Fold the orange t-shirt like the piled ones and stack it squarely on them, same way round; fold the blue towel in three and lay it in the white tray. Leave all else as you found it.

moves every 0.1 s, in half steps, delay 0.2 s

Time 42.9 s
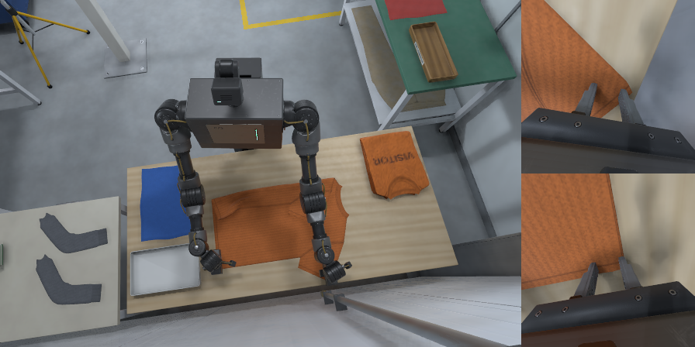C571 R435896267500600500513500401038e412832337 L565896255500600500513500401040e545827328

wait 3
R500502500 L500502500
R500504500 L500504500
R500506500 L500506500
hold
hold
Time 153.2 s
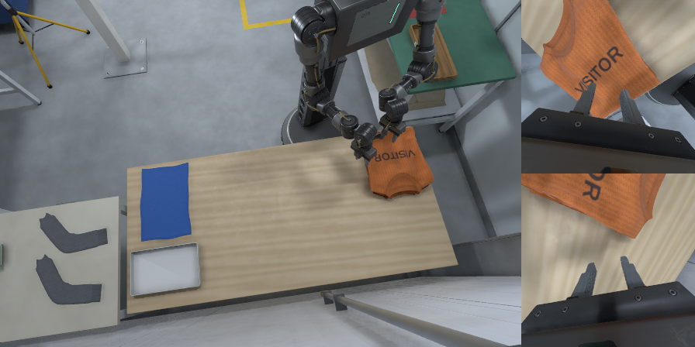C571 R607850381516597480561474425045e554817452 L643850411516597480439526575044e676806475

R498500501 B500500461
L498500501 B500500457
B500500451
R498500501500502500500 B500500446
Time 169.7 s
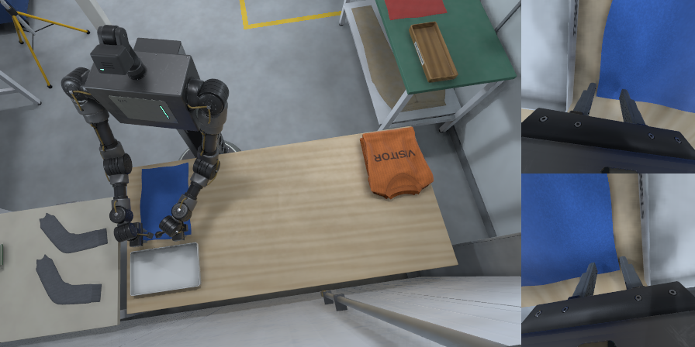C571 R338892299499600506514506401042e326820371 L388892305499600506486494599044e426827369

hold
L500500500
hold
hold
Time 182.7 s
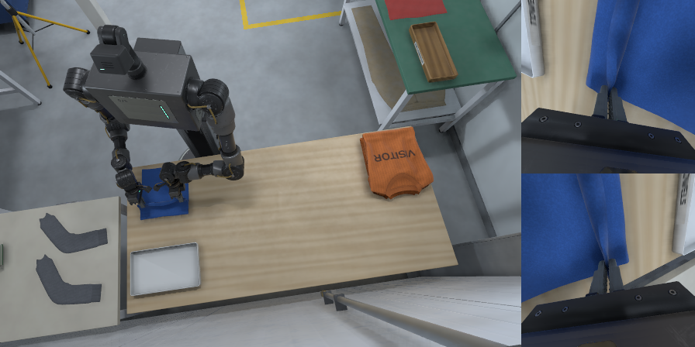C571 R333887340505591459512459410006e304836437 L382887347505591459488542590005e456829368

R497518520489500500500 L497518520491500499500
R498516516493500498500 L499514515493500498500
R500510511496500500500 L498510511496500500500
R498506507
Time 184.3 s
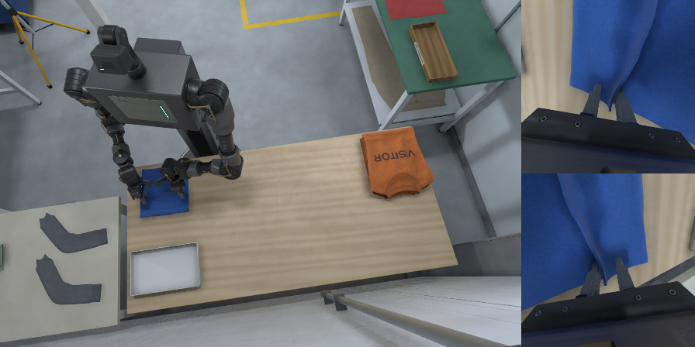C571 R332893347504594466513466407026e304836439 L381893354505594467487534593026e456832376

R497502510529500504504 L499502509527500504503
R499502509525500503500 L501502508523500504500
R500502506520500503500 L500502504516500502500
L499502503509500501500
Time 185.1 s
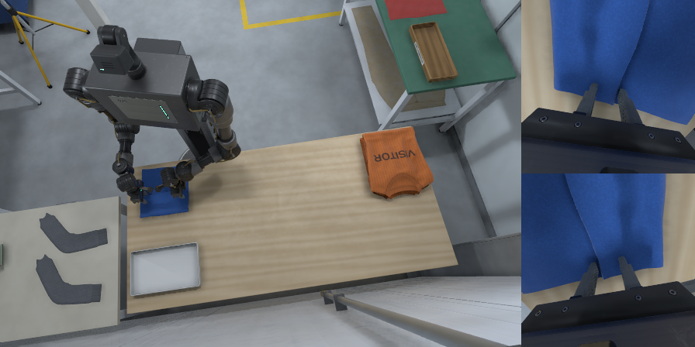C571 R331893350502599489514489402038e320838432 L381893356501599490487510599038e449838398

R500482500e500482500 L500482500e502482499
R500464500e500464500 L500464500e502464499
R500450500e500452500 L500450500e500452500
R501444502e504454500 L500444500e499454503
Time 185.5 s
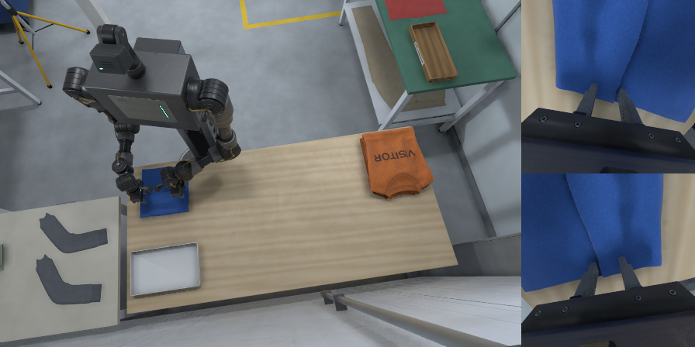C571 R331890350502599489514489402038e320835432 L381890356501599490487510599038e449834398

R501446502e504454500 L500446500e499454503
R500452500e502454499 L500452500e500454500
R500464500e493454498 L500464500e502454499
R500480500e491468499 L500480500e502466499
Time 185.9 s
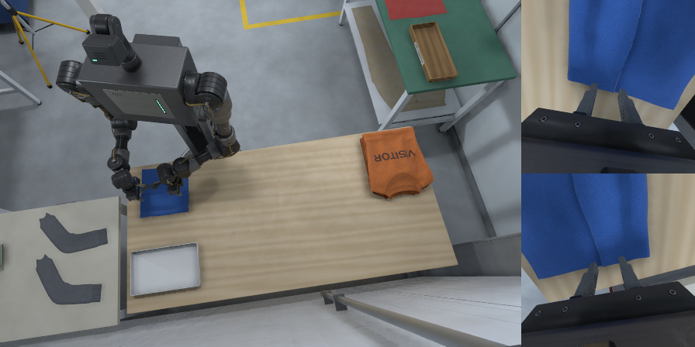C571 R331879350502599489514489402038e321825432 L381879356501599489487511599038e449825398

hold
hold
hold
hold
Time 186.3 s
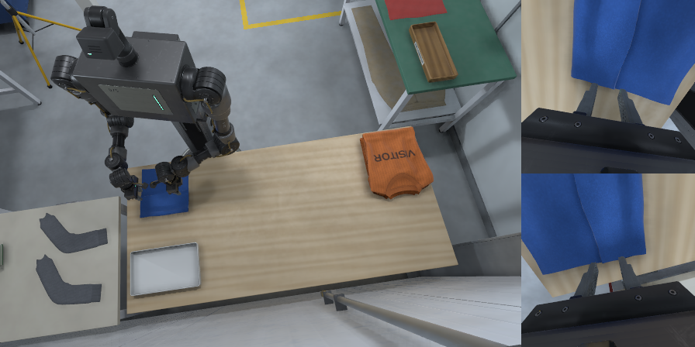C571 R331877350501599489514489402038e320821432 L381877356501599489487511599038e449821398

hold
R498500507 L500500506
R498500516 L499500515498498501503
R497500531498500501500 L499502530
R496502545496500500503 L497502542496500500500
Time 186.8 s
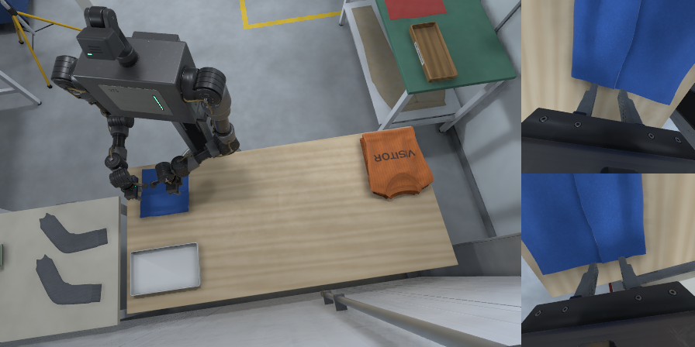C571 R331877351502599489514489402038e320821433 L381877357501599489487511599038e450821398

R496504555496500500500 L495504553
R495508560497500499504 L496508555497500499500
R495510560497500499500 L494510558
R493512560 L497512559
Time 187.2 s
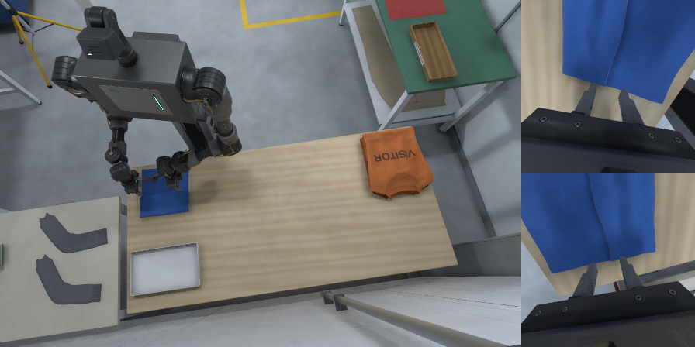C571 R330877360502599487514487402042e316820444 L380877366502599487486513598041e454821397

R495514560500500500500 L496514562
R497518559 L495518560
R495524560504500500500 L495524560503500501500
R494528558 L496528557504500500500
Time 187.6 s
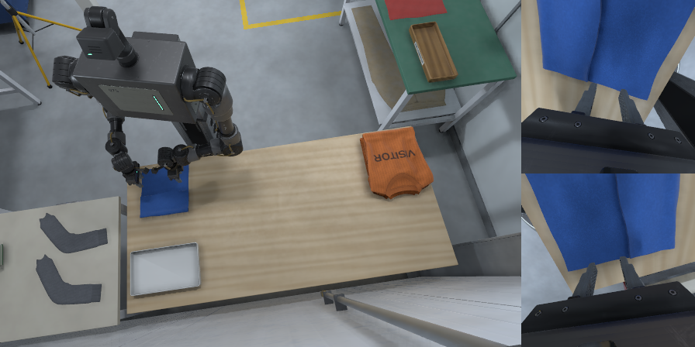C571 R329880371502599487514486402042e308816454 L380880377502599487486514598041e455821396

R496532555504500500500 L496532555506500500500
R496534551504500500500e470486522 L495534549507500502500
R497536542506500500500e485490517 L495534543
R497536536506500500500e490494508 L497534536505500502500
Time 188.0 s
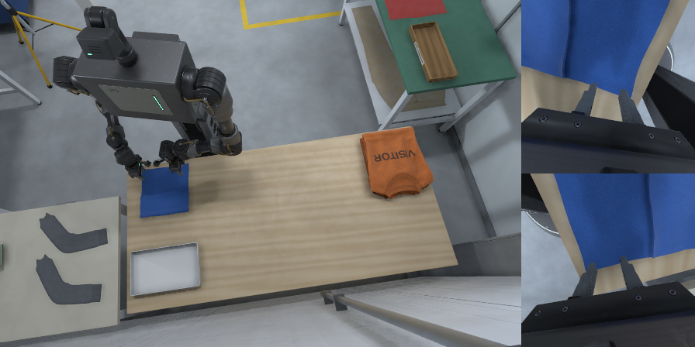C571 R328886383501599489514489402042e300813459 L379886388502599489486511598041e455821398

R497528525e490496502 L497528525504502500500
R497518514503500501500e494498502 L497520514504500500500
R500508506
L501504502
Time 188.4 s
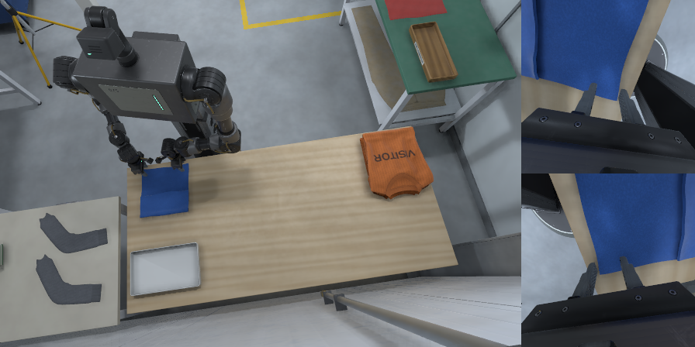C571 R328892389501600492514492401042e298812461 L378892395501600492486508599041e453821400

hold
R500500500
hold
R500502500 L501502502
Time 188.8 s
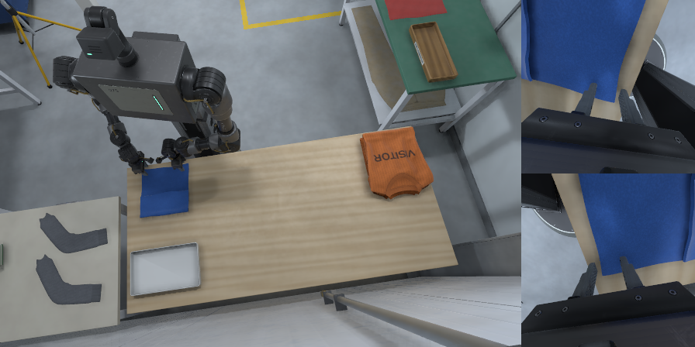C571 R328893389501600493514493401042e298812461 L378893395501600493486507599041e453821401

R499506498 L499506503
R501510497 L499510503
R501512497 L498510501
R500512500 L500510500
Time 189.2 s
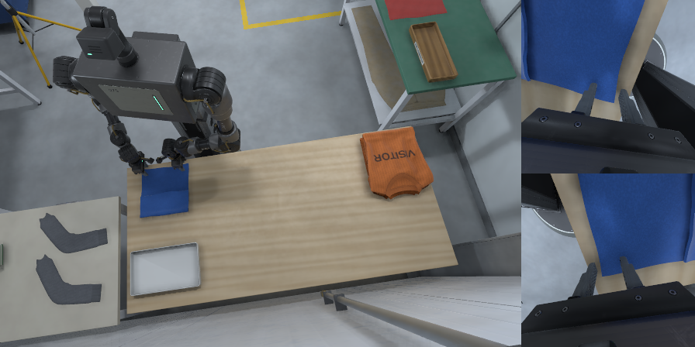C571 R328894389501600493514493401042e298812460 L378894396501600493486507599041e453821401

R500510500 L500508500
R500508500 L500508500
R500506500 L500508500
R500506500 L500508500
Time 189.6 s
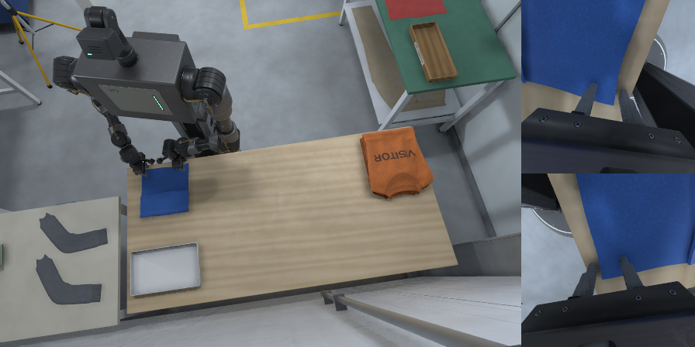C571 R328896389501600493514493401042e298813459 L378896396501600493486507599041e452821401

R500506500 L500508500
R500500500 L500500500
hold
hold
hold
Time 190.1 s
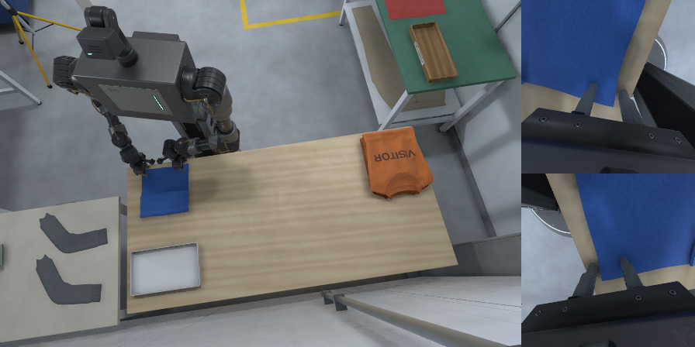C571 R328897389501600493514493401042e298813459 L378896396501600493486507599041e452821401

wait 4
R500502500 L500502500
R500504500 L500504500
R500506500500500500496 L500504500500500500497
R499506498 L501504497
R500504496500500500492 L500504496500500500493
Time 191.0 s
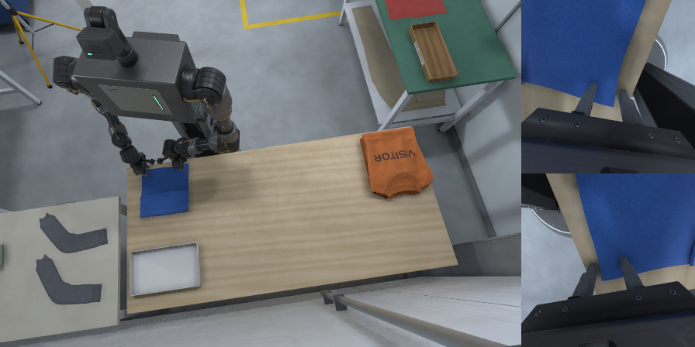C571 R328897389501600493514493401042e298813459 L378897396501600493486507599041e452821400

R501504491 L502504493
R501502491500500500496 L502502493500500500496
R501502491 L501502491
R502502493500500500496 L502504493500502500496
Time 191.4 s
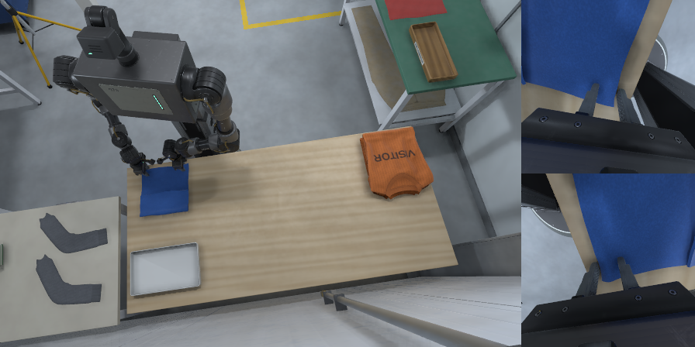C571 R328897389501600493514493401030e298813458 L378897395501600493486507599030e452821400

R502504493 L502504493
R502504493500500500496 L500504496500500500496
L502504493
R500502496502500499496 L502502495502500499496
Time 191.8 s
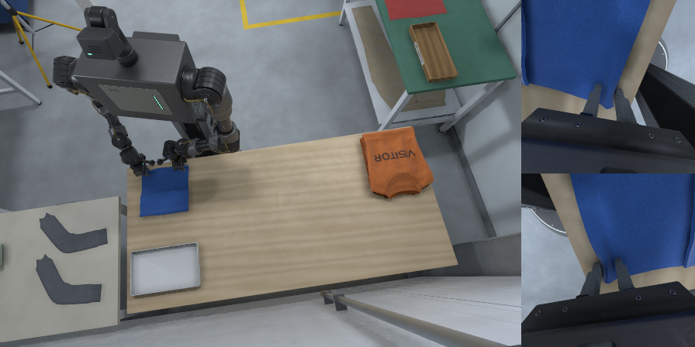C571 R328897387501600493514493401022e298813457 L378897394501600492486508599022e452821400

R500504494 L502504493
R500504494500500500496 L502504495500500500496
R500504494 L502504493500500500500
R500504494500500500496 L502504495500500500496
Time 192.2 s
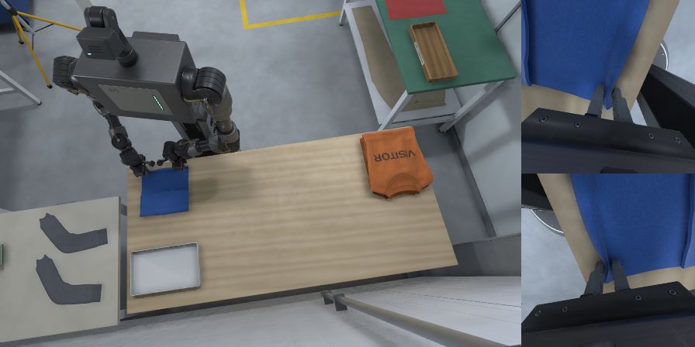C571 R328897386501600493514493401013e299814457 L378897393501600493486507599014e452821400

L502504495
R500504496500500500497 L501504497500500500497
hold
R499504498
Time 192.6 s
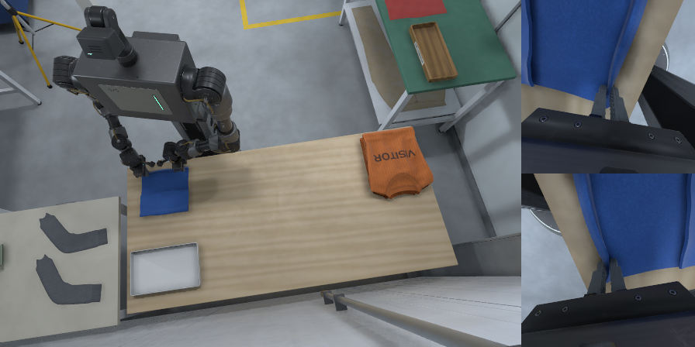C571 R328897386501600493514493401007e299814456 L378896392501600493486507599006e453821400

hold
hold
hold
hold
hold
hold
hold
hold
hold
L502506499
hold
L502504499
hold
hold
hold
hold
hold
hold
R499506498
hold
R499504498
hold
hold
L502506499
hold
L502504499
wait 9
L502506499
hold
L502504499
hold
hold
hold
hold
hold
hold
hold
L502506499
hold
L502504499
R499506498
hold
hold
R500504500
hold
hold
L502506499
hold
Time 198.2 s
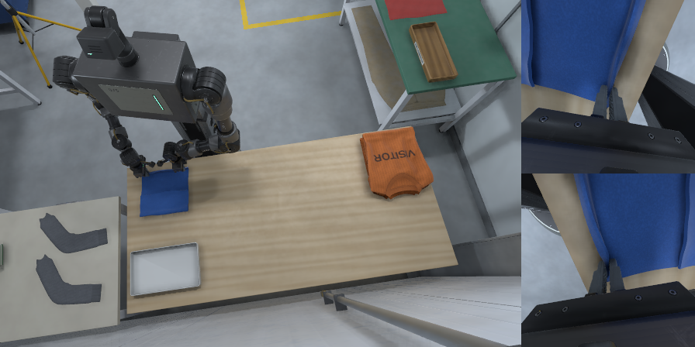C571 R328897385501600492514492401007e299814456 L378896392500600493486507599006e453821400

L502504499
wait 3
Le498498488
Le495498476
Le492498467
Le487496466
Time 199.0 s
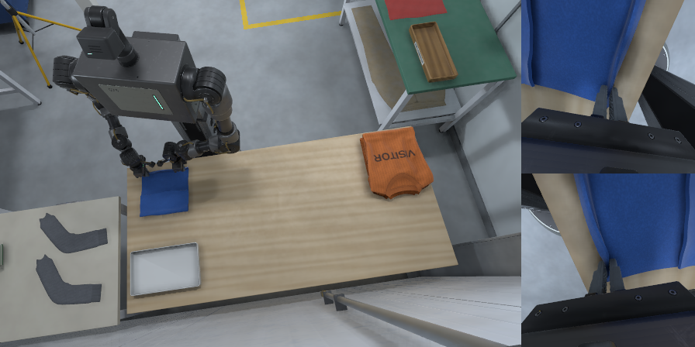C571 R328897385501600492514492401007e299814456 L378896392500600492486508599006e452821398

Le482494464
Le479494461
Le475492458
Le472490455
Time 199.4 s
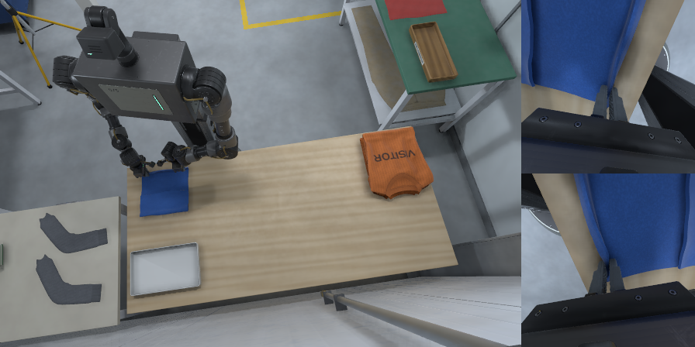C571 R328897385501600492514492401007e299814456 L378896392500600492486508599006e450820390

Le466486451
Le463484448
L500504500e459480443
Le456476440
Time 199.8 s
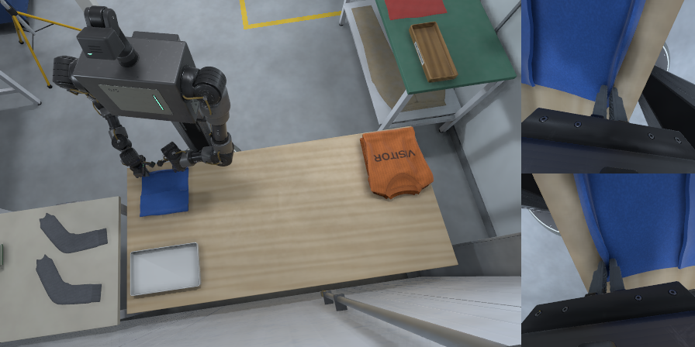C571 R328897385501600492514492401007e299814456 L378896392500600492486508599006e444817381

Le450472438
L502504499502500499490e446466437
Le445462440
R499502498 L501502497e458470458
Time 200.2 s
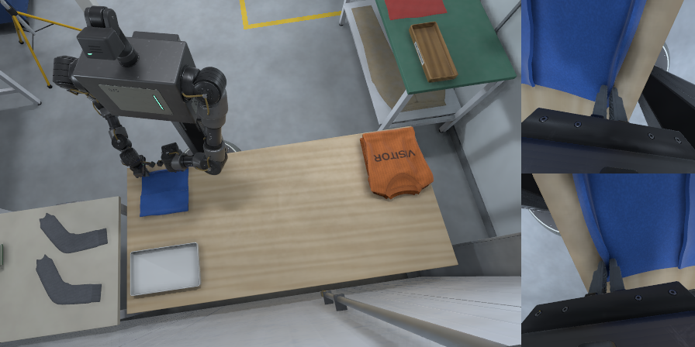C571 R328897385501600493514492401007e299814456 L378896392500600492486508599006e435812369

R499500498502500499500 L503498497e479484478
R500492496 L502492495504500499500
R500484494503500501500 L502486495
R501476491504500500500 L501478491504500500500e499490485
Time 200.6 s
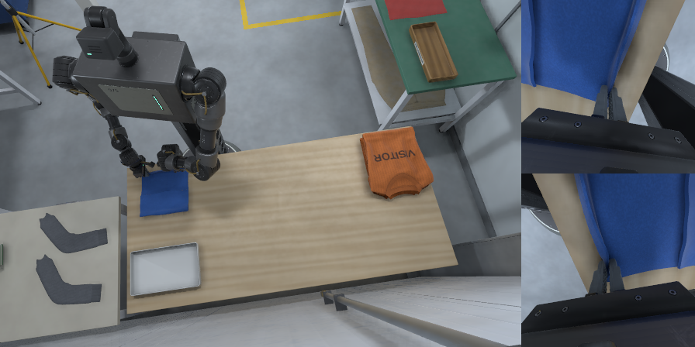C571 R328896385501600493514493401006e300814456 L378896391501600493486507599005e430808363

R501472487504500500500 L502472489504500500500e500488478
R503468480507500502500 L503466480506500500500e503486473
R503464473507500502500 L503464475508500499500e508484471
R505462468509500501500 L504464466509500501500e506476461
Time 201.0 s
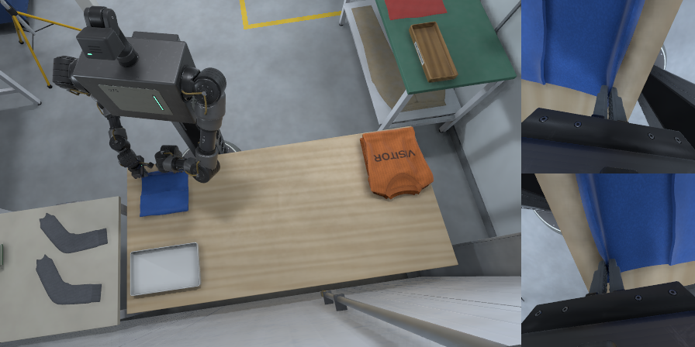C571 R328891383501600496514496401006e306816456 L378890389500600496486504599005e431806359

R504466466509500501500 L504466466509500501500e501468452
R505470462510500503500 L503468463509500501500e498460445
R501472459508500503490 L504472460509500501500e498456445
R502476456507500502500 L503476458509500501500e503454445
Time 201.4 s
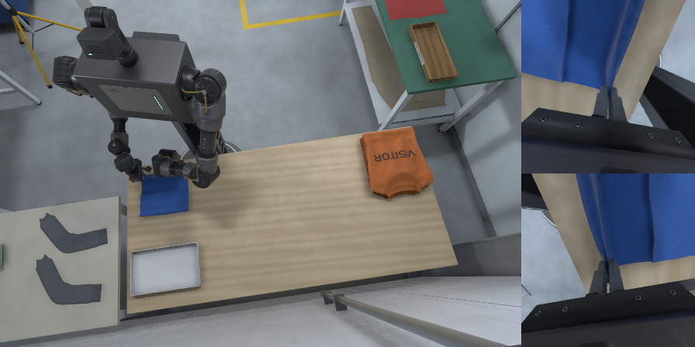C571 R329884376500600502514502401006e319818450 L379883382499600502486498599005e431800351

R502478456509500501500 L502480456509500501500e504454449
R504482455510500503500 L504484455509500501500e510460458
R504486455510500503500 L504486455509500501500
R502490454510500503500 L504488454509500501500
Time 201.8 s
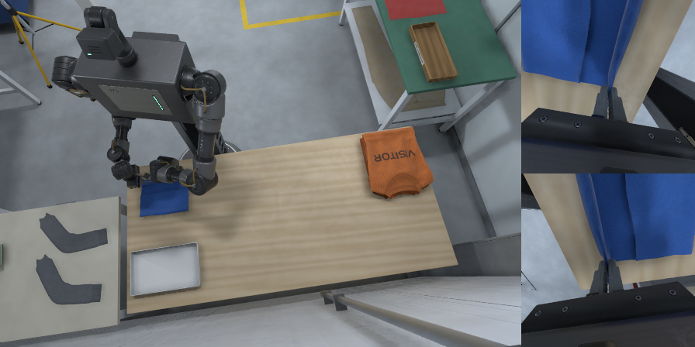C571 R330879367499600508514508401005e324820439 L380879374499600508486492599005e432792341

R502492454509500501500 L503492452510500503500
R504496454509500501500 L503498452510500503500
R504502454509500501500 L504502454509500501500
R504506454510500503500 L504506455509500501500
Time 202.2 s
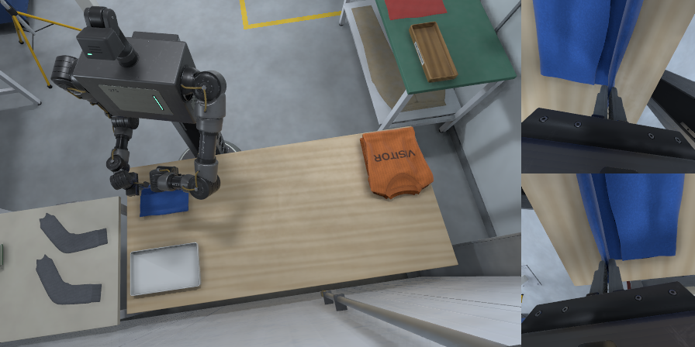C571 R330878358498599514514514402005e326821427 L380878365498599514487486598005e436788336

R504510454510500503500 L505510453509500501500
R504512454509500501500 L505514453510500503500
R504516455509500501500 L504516455510500503500
R505518457509500501500 L504518460509500501500
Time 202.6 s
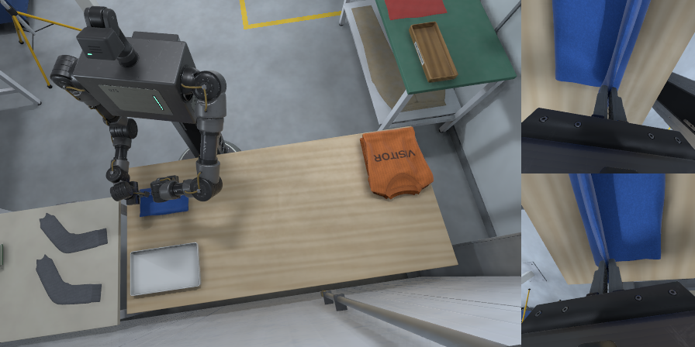C571 R331880349497598520514520403005e326821414 L381879355497598520487480597005e438786334

R504522460510500503500 L504522460509500501500
R502524461509500501500 L503524463511500500500
R501524463509500501500 L503526464511500502500
R503524469509500501500 L503524469509500501500
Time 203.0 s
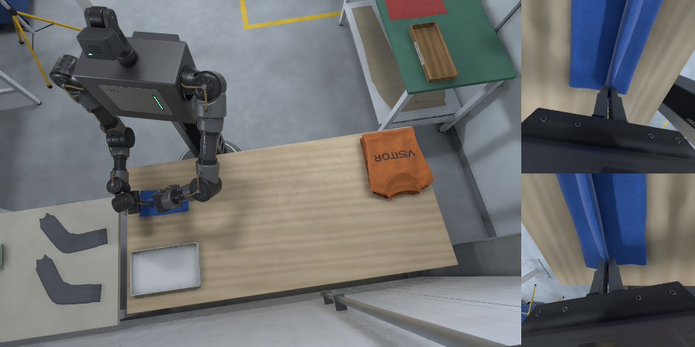C571 R332884341496596527514527405005e325818401 L382884347496596526487473596005e436785334

R503522473507500502500 L504524473507500502500
R503520480507500502500 L503520480507500502500
R501516485 L502518484
R500512489504500500500 L500512489504500500500
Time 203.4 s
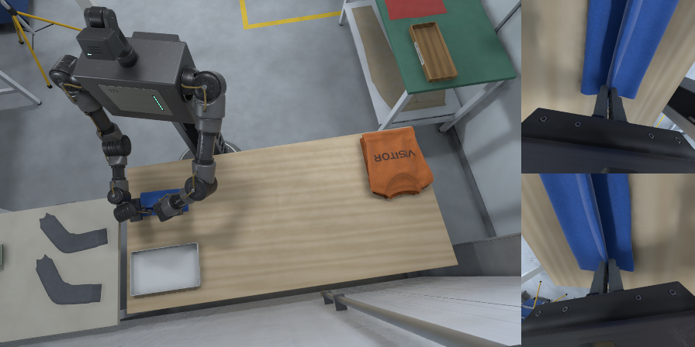C571 R333889335495595532513532406005e324815391 L383888342495595532487468594005e432786335

R500506494 L500508494
R500502496
hold
R500500500
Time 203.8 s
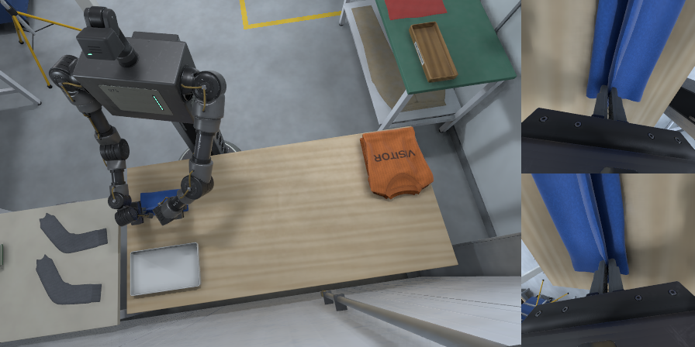C571 R333890334495594534513534407005e324813387 L383890340495594534487466593005e429786336

hold
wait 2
R499500498497500499510 L501498497497500499510
R501498497491500499512 L501498497491500499512
R502498495487500499500 L502498493487500499500
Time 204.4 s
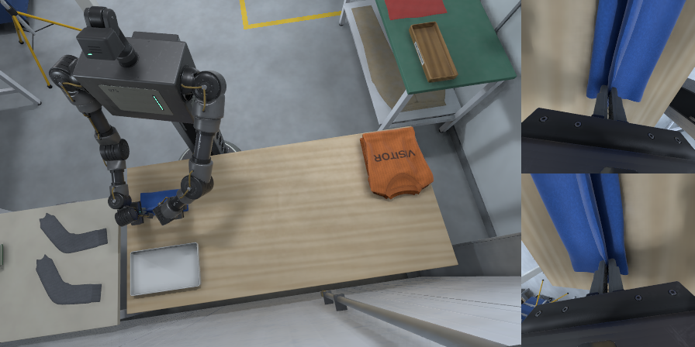C571 R333890333495594533513533407005e324813387 L383890340495594533487467593005e429786336

R503498492482500498515 L502498493482500498516
R502498489480500497500 L502498489480498497500
R502500489480500497510 L500500489480500497510
R502500489480500497500 L502500489480500497500
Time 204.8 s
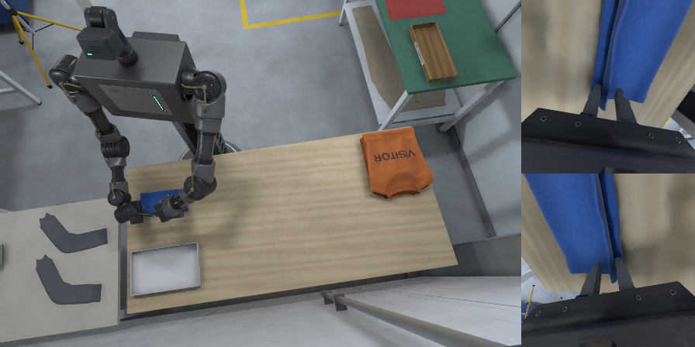C571 R333890332497597522514523404026e323816393 L383890338497597522487478597025e433786335

R500498489481500496504 L502498489481500496504
R501496491484500498500 L503496490484500498500
R502496493489500498500 L500496494489500498500
R502498495493500498500
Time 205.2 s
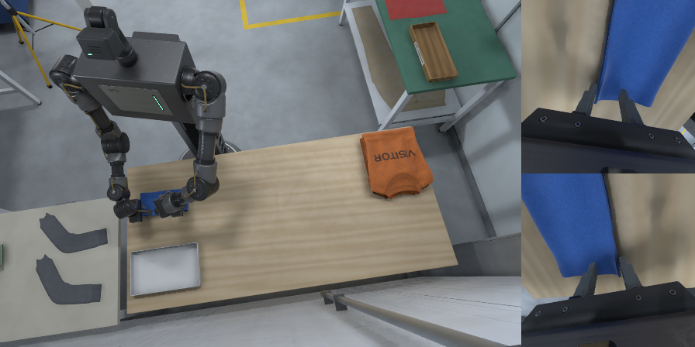C571 R333890330499599510514510401040e321818398 L383889336499600510486490599040e434786335

hold
hold
R500494500498500501500 L500492500498500501500
R501484502498500501503 L500484500496500500503
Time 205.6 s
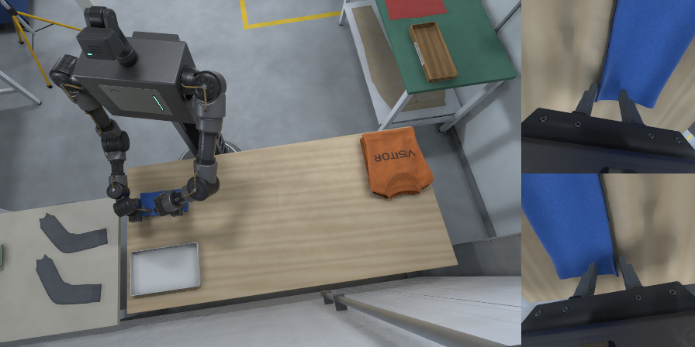C571 R333889329499600507514507401040e320818399 L383889336499600507486493599040e435786335

R501472504496500500500 L499472503494500500500
R502462506491500499504 L497462508491500499504
R501460515489500498500 L495458515489500498500
R499462526489500498500 L492462524489500498500
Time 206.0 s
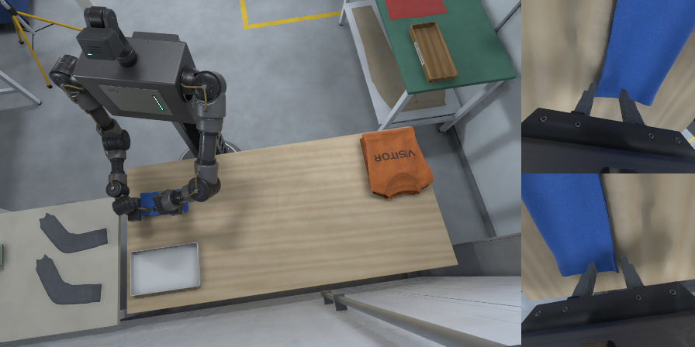C571 R334884329499600503514503401044e321819402 L383884336499600503486497599044e437784333

R497466536487500499500 L488466537489500498500
R498470544487500499500 L486470542487500499500
R496476546487500499503 L487476546486500497500
R495482547489500498500 L489482545488500496503e468504510
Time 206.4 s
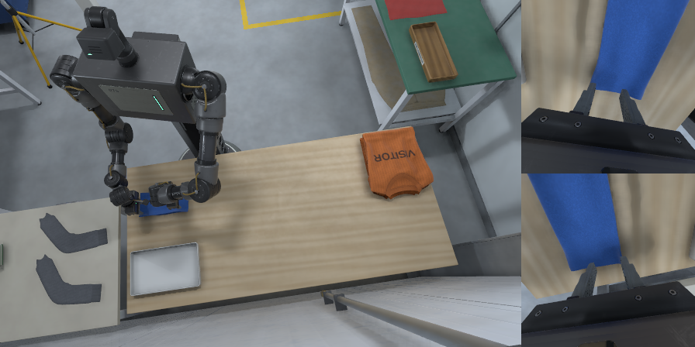C571 R333877336500600494514494401044e321821414 L381877342500600494486506599044e436783333

R493486548489500498500 L490486547489500498500e460498507
R493488548489500498500 L492488546489500498500e455490505
R493490550489500498500 L493490550490500497500e449490507
R493494548491500499500 L495492547491500499500e446488510
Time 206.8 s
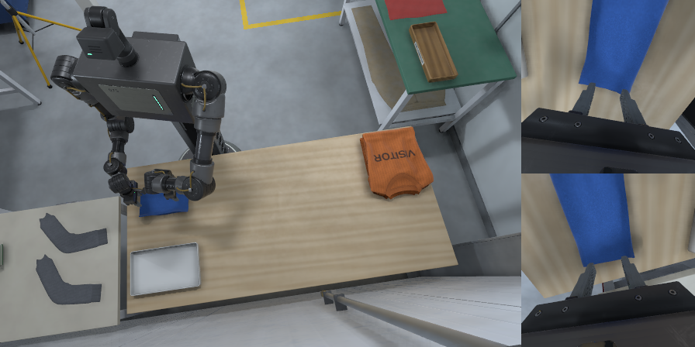C571 R332874345502599486514486402047e320822428 L379874351501599486486514598047e428783334

R495498538 L495496538493500498500e456490508
R497498525497500499500 L499498524e466492507
R500500511497500499500 L500500511e482496503
L501500504
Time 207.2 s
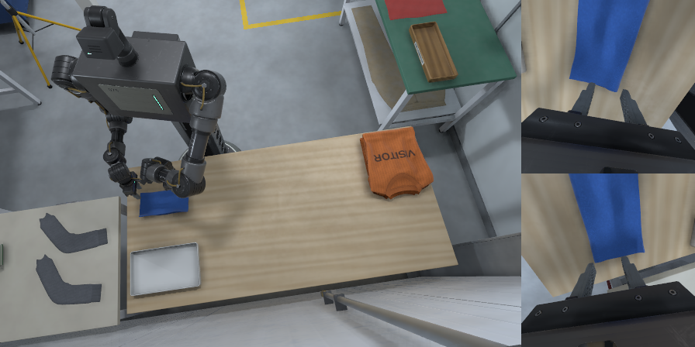C571 R331873353502598482514481403047e318820438 L378873359502598481486519597047e420781336

hold
hold
hold
R500504500 L500504500
